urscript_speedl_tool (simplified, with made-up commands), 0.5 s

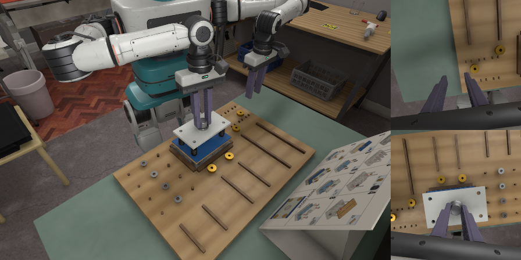R 28 469 529, 7 99 -13, -89 0 -46, 25. L 228 516 752, 0 100 0, -74 0 -68, 42. Base. Camera 619, 1 69 72, 100 -1 0

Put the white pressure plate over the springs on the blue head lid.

right: speedl(in_tool([-0.025, -0.012, 0.030, 0.00, 0.00, 0.00]), a=5)
right: rq_move(254)
left: speedl(in_tool([0.000, 0.000, 0.000, 0.00, 0.00, 0.00]), a=5)
left: rq_move(171)
set_base([0.000, 0.000, 0.000])
